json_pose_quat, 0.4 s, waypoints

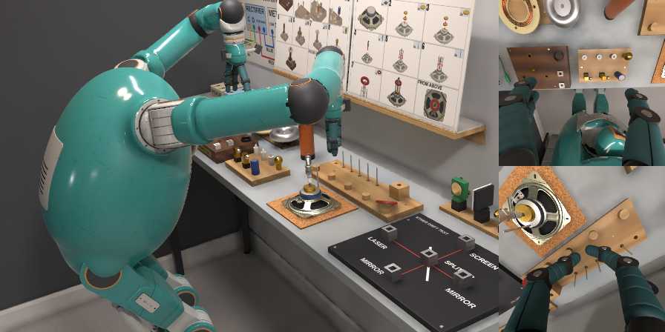R 493 -226 936, 0 -1 -100, 48 88 -1, 24, tips 0 -10 145, 12 13 147, -12 49 146. L 361 90 1043, -1 0 -100, 0 -100 0, 126, tips 0 75 145, 12 -74 147, -12 -74 147. Base. Camera -201 -1517 1527, 31 87 -39, 92 -37 -10
{"right": {"position": [0.493, -0.226, 0.936], "rotation": [0.001, -0.248, -0.969, 0.004], "gripper": 0.024, "thumb": [0.000, -0.010, 0.145], "index": [0.012, 0.013, 0.147], "middle": [-0.012, 0.049, 0.146]}, "left": {"position": [0.361, 0.090, 1.043], "rotation": [0.000, 1.000, 0.000, -0.003], "gripper": 0.126, "thumb": [0.000, 0.075, 0.145], "index": [0.012, -0.074, 0.147], "middle": [-0.012, -0.074, 0.147]}, "base": [0.000, 0.000, 0.000]}

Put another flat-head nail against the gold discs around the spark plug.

{"right": {"position": [0.550, -0.165, 0.923], "rotation": [0.001, -0.024, -1.000, 0.003]}}
